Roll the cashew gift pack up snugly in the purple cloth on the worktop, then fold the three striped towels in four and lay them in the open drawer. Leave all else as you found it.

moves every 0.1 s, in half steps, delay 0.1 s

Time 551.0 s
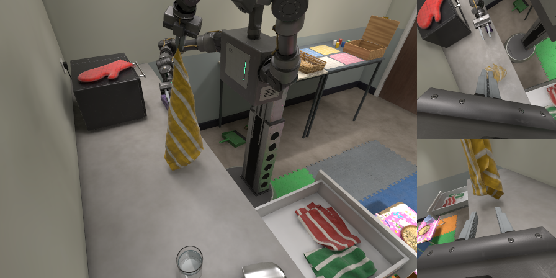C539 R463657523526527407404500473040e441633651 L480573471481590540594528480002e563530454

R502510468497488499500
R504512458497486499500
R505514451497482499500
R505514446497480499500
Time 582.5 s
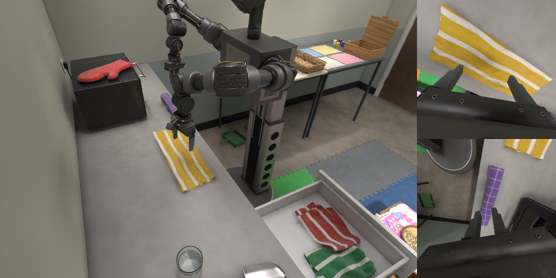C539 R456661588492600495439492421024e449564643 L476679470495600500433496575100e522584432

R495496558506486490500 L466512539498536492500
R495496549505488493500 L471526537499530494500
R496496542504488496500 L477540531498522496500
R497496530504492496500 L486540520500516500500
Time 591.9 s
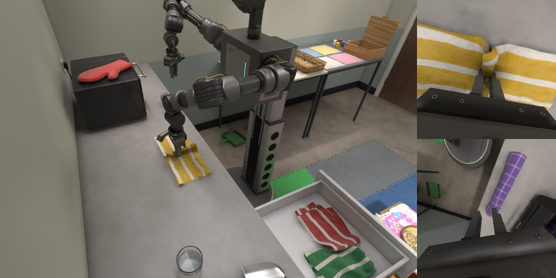C539 R455659603500600500450500414024e454569660 L468706481500600500458500591013e506603446

hold
L505498502
L507498505
L511500508
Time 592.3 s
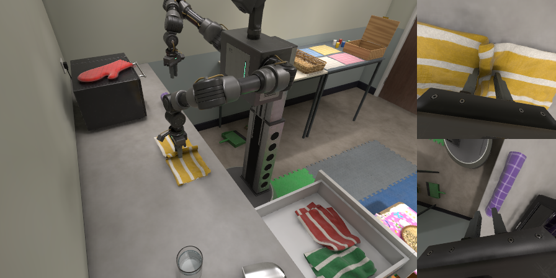C539 R454659602500600500450500414024e454569660 L469706481500600500458500591035e506603445

L513500509
L516500510
L515500508
L515500508
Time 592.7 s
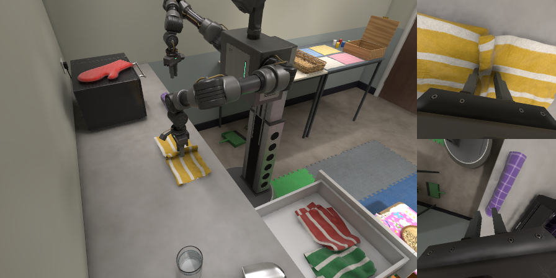C539 R454659602500600500450500414024e454569660 L471706483500600500458500591035e506602445

L515502508
L510504506
L506506504
hold
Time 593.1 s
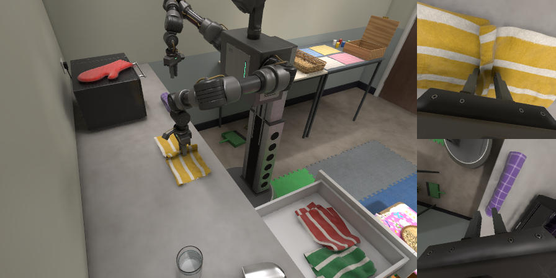C539 R454659602500600500450500414024e454569660 L474706484500600500458499591035e507603444

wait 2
L499500498
L498498496
L495496494
L491494491
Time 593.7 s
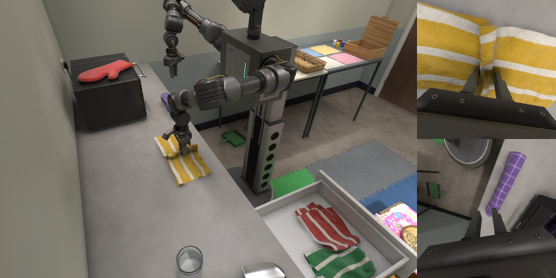C539 R454659602500600500450500414024e454569660 L474706484500600500458500591035e507603444

L489496492
L490500494
L493504495
L496504497
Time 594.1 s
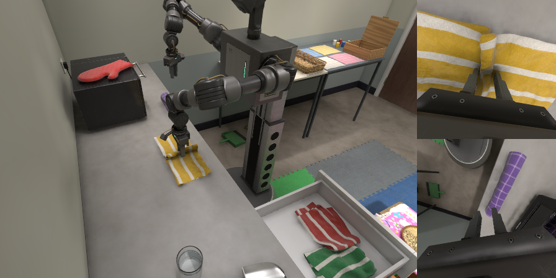C539 R454659602500600500450500414024e454569660 L472706483500600500458500591035e507603444

hold
L500502500
hold
L500500500
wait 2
L500502500
hold
L500504500
L500504500
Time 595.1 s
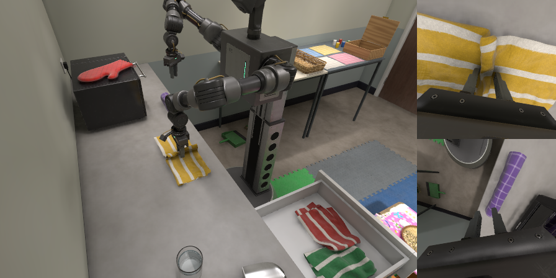C539 R454659602500600500450500414024e454569660 L471706482500600500458500591035e506603444

hold
hold
L500504500500500500492
hold
hold
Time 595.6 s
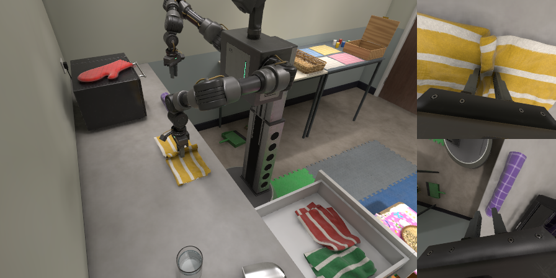C539 R455659602500600500450500414024e454569660 L471707482500600500458500591027e506603444

L500504500500500500492
hold
L502504499500500500492
hold
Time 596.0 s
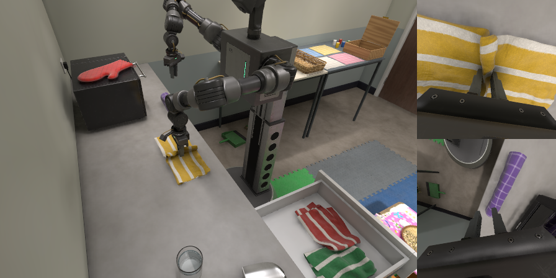C539 R455659602500600500450500414024e454569660 L471707482499600500458500591019e506603444

L502504499500500500496
hold
L502504499500500500497
hold
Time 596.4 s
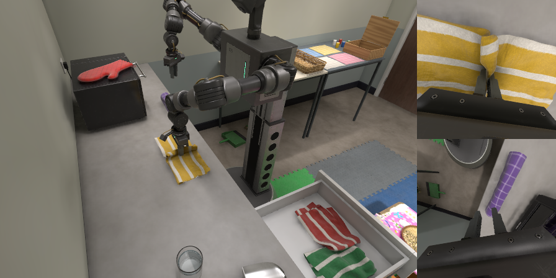C539 R455659602500600500450500414024e454569660 L471707482499600500458500591004e506603444

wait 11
L502498499
L502492499
L500484500
L500476500
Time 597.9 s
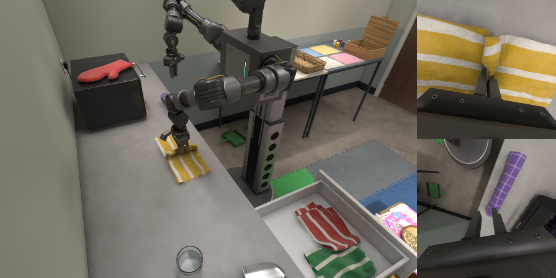C539 R454659602500600500450500414024e454569660 L472706482499600500458500591004e507603444

L500470500
L500464500
L500462500
L500462500
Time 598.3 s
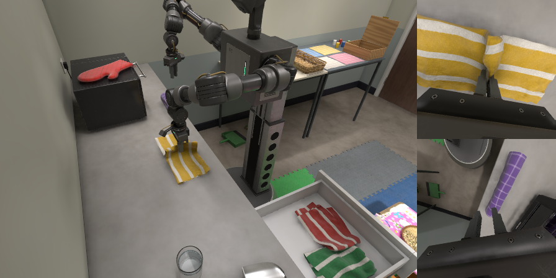C539 R454659602500600500450500414024e454569660 L471699482499600500458500591004e508599444

L499462498
L500462500501500497500
L500462500
L500462500
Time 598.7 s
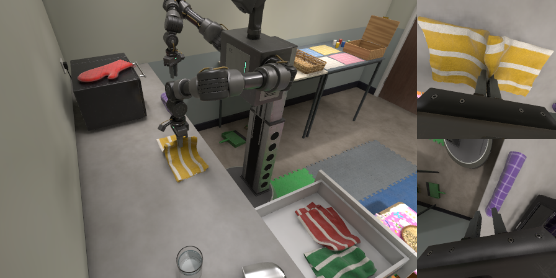C539 R454659602500600500450500414024e454569660 L471693482500600500458500591004e509594443

L502462499
L502462499
L500462500
L500460500
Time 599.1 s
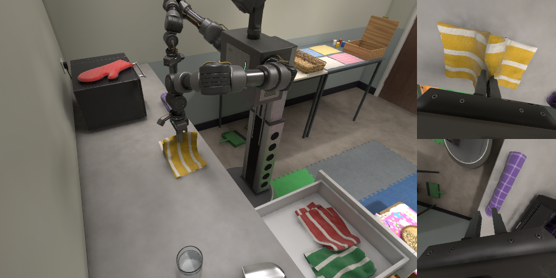C539 R454659602500600500450500414024e454569660 L471684482500600500458500591004e511589443

L501462502e507468505
L500462500
L501462502
L500462500
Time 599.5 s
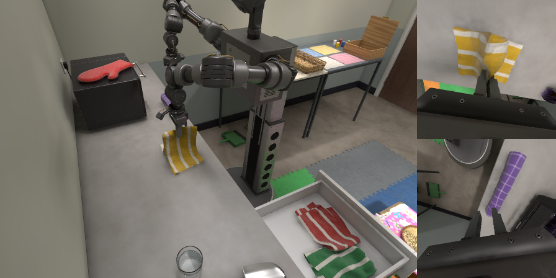C539 R454659602500600500450500414024e454569660 L471678482500600500458500591004e512583443

L502462499
L502462499
L503462501
L501462502
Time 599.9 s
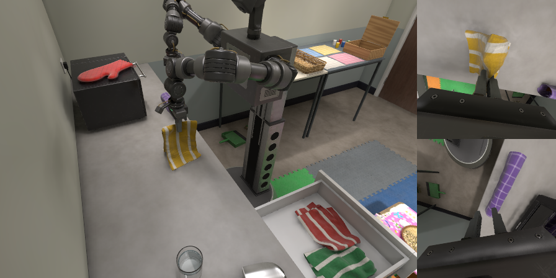C539 R454659602500600500450500414024e454569660 L472669482500600500458500591004e514578444

L501462502
L500462500
L500462500
L502462499
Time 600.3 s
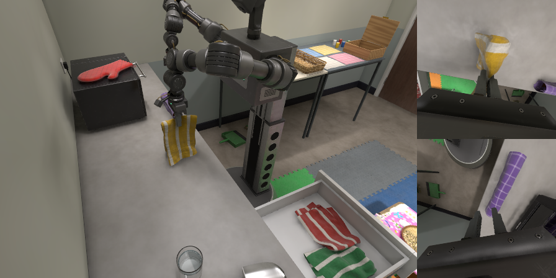C539 R454659602500600500450500414024e454569660 L472661482500600500458500591004e516573444

L502462499e513468509
L503462501e513462513
L501466502e512462516
L501472502e512468514
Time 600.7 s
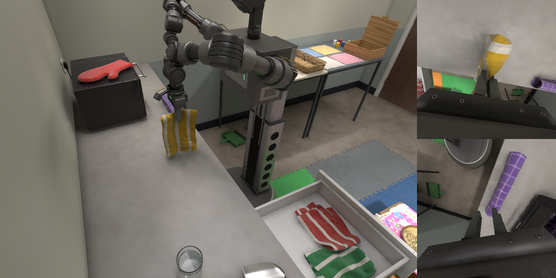C539 R454659602500600500450500414024e454569660 L472654482500600500458500591004e519567446

L502480499500498500500
L500484500
hold
hold
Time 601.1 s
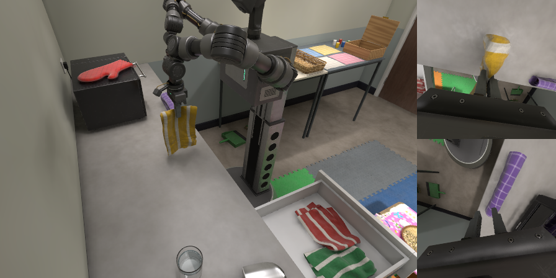C539 R454659602500600500450500414024e454569660 L472650482500600500457500591004e521562447

hold
hold
hold
hold
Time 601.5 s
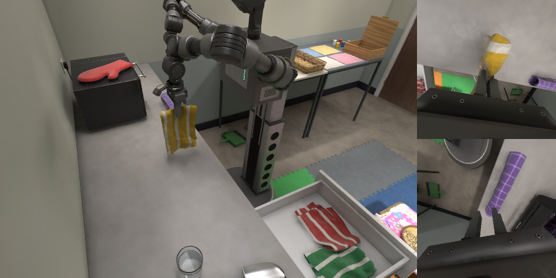C539 R454659602500600500450500414024e454569660 L472650483500600500458500591004e521562448

hold
hold
hold
hold
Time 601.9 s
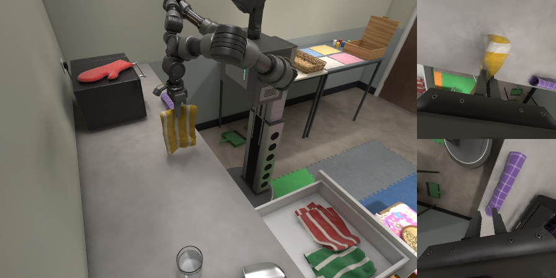C539 R454659602500600500450500414024e454569660 L472650482500600500458500591004e521562448

B500500504
B500500517
B500500535
R502498495 L504500494 B500500551
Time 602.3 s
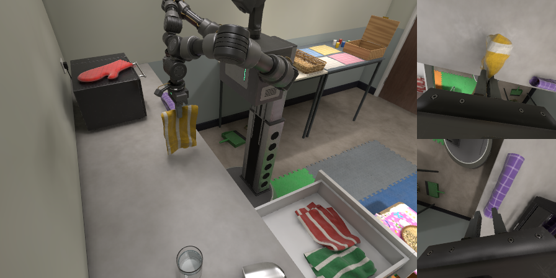C539 R453660599500600499453500412024e452569658 L475650480500600500455500589004e523562447

B500500558
B500500555
B500500544
B500500527
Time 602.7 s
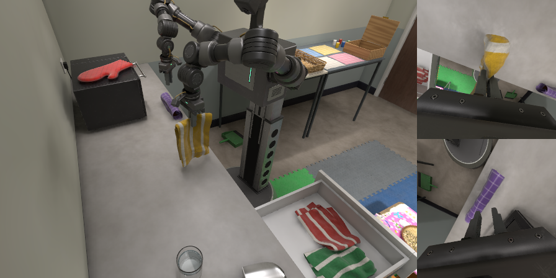C539 R450659578500600500468500405024e439569637 L491650464500600501441499580004e543562440

L497498508
R497502508500500500500 L495498507
hold
L500500500
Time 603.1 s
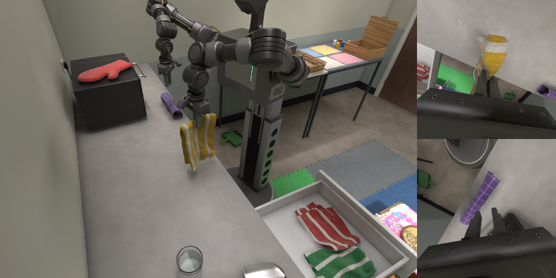C539 R449660575500600500471500404024e435569631 L493650462500600500438500579004e549562439

hold
hold
hold
hold
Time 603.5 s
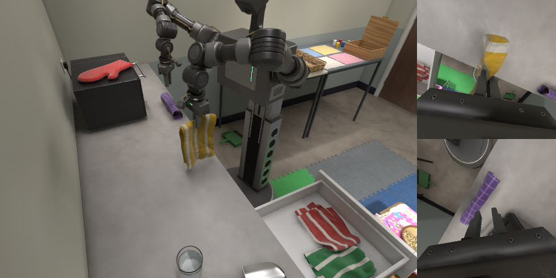C539 R449659575500600500471500404024e436569631 L494650462500600500438500579004e549562439

hold
hold
hold
hold
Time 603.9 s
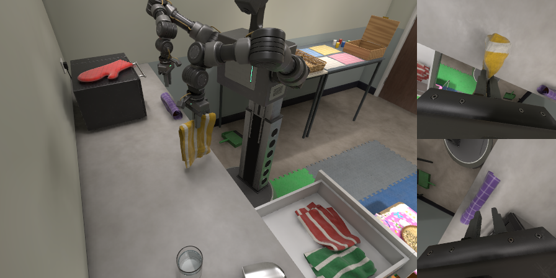C539 R449659575500600500471500404024e436569631 L493650462500600500438500579004e549562439

hold
hold
hold
hold
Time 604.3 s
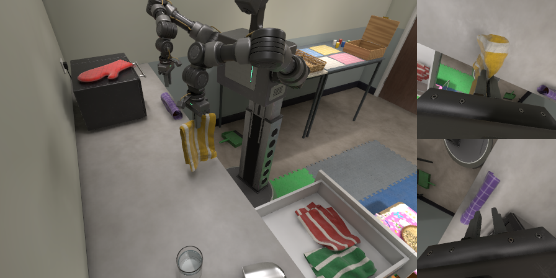C539 R449659575500600500471500404024e436569631 L493650462500600500438500579004e549562439

hold
hold
hold
hold
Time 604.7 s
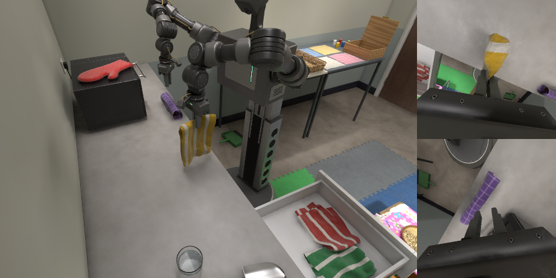C539 R449659575500600500471500404024e436569631 L493650462500600500438500579004e549562439

hold
hold
hold
hold
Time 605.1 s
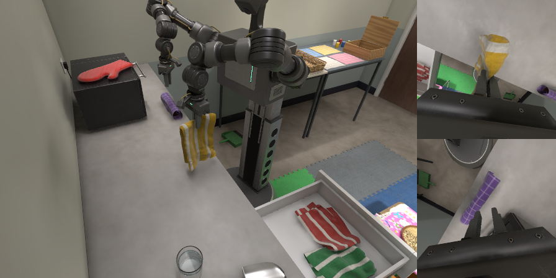C539 R449659575500600500471500404024e436569631 L493650462500600500438500579004e549562439

hold
hold
hold
hold
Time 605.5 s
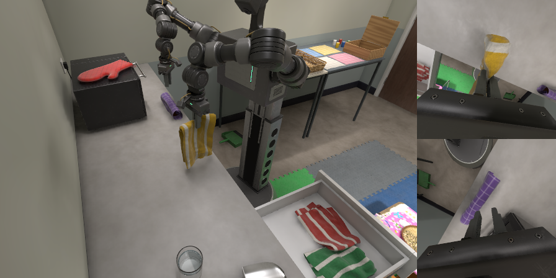C539 R449659575500600500471500404024e436569631 L493650462500600500438500579004e549562439

hold
hold
hold
hold
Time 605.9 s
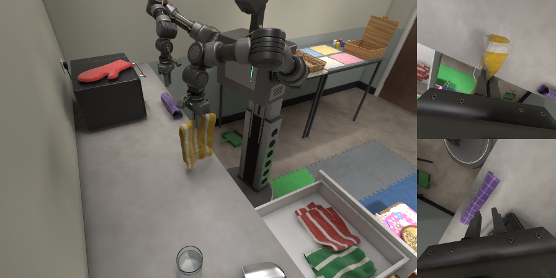C539 R449659575500600500471500404024e436569631 L493650462500600500438500579004e549562439

hold
hold
hold
hold
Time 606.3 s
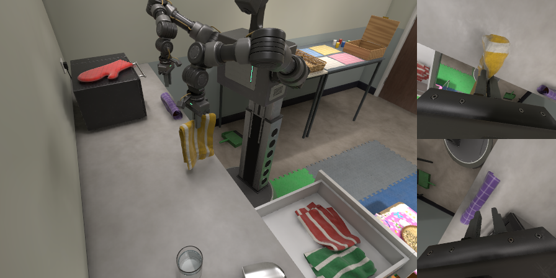C539 R449659575500600500471500404024e436569631 L493650462500600500438500579004e549562439

hold
hold
hold
hold
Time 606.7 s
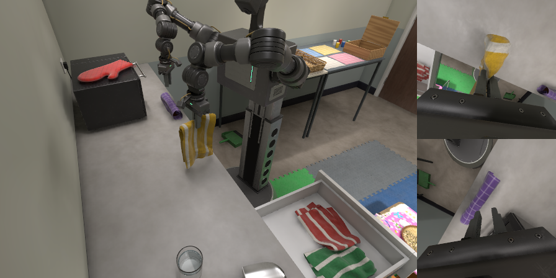C539 R449659575500600500471500404024e436569631 L493650462500600500438500579004e549562439

hold
hold
hold
hold
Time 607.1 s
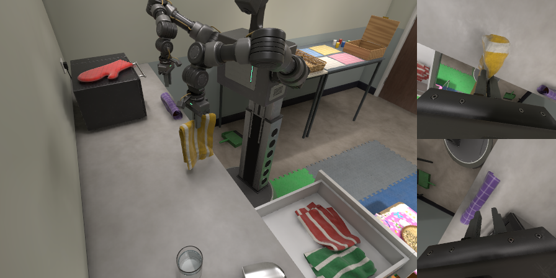C539 R449659575500600500471500404024e436569631 L493650462500600500438500579004e549562439

L505500497
L511500495501500502500
L521500492503502501500
L526500489504502503500
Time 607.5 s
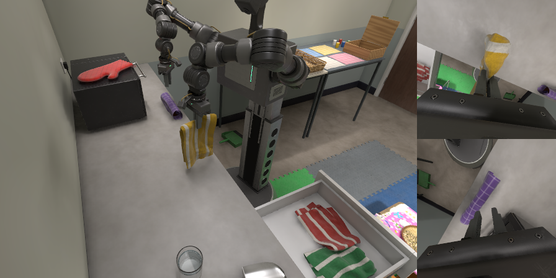C539 R449660575500600500471500404024e436569631 L495650462500600501438499579004e550562438

L533500486504502503500
L539500483505502502500
L546500480505504502500
L549500478505506502500
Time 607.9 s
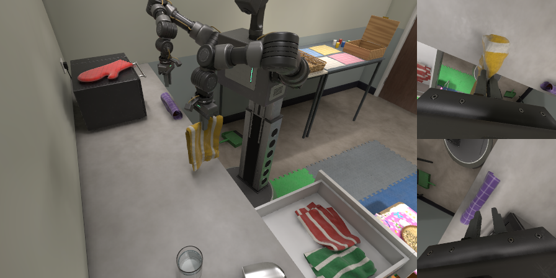C539 R449659575500600500471500404024e436569631 L501650459498600504440496580004e557563433

L553500476506506504500
L553500476506504504500
L555500475506504504500
L553500476505504502500
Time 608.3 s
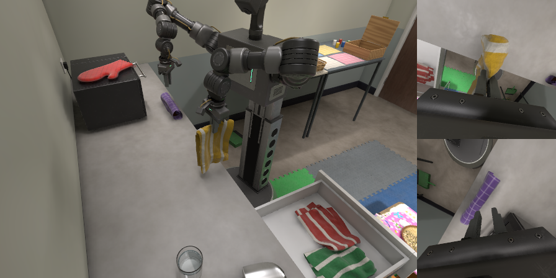C539 R449659575500600500471500404024e436569631 L512650454496600508443491582004e569565426

L554500478507504501500e567508478
L554502478508504503500e568510480
L554502478506504504500
L553500476506506504500
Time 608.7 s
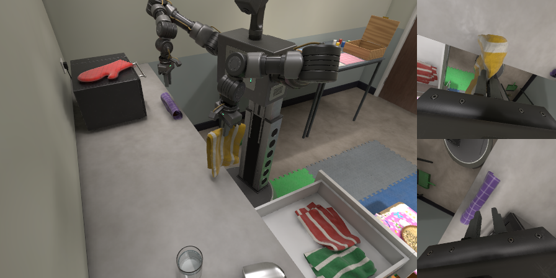C539 R449659575500600500471500404024e436569631 L522650449494599513446486583004e583567421

L555500475506506504500
L555500475506504504500
L555502480506504504500
L553502481508506503500
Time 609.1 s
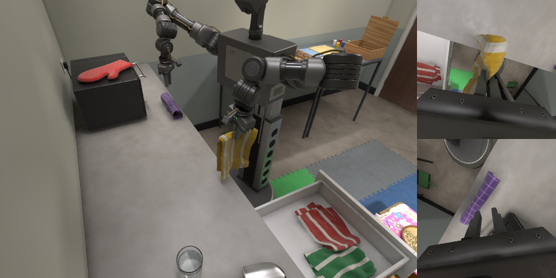C539 R449659575500600500471500404024e436569631 L533651444492598517449481584004e597571418

L554504482508506503500
L555504484509506505500
L556504488507506505500
L558506487507506505500
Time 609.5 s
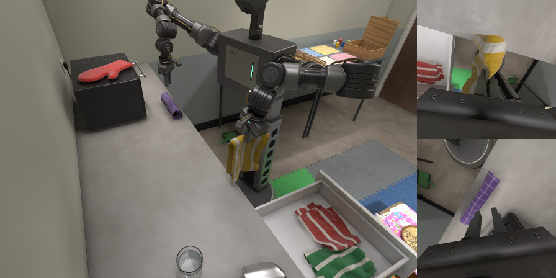C539 R449659575500600500471500404024e436569631 L544651441490597522453475585004e611577416

L558506487509504505500e572530507
L556506486509504505500
L552510488507506505500
L548518490506506504500
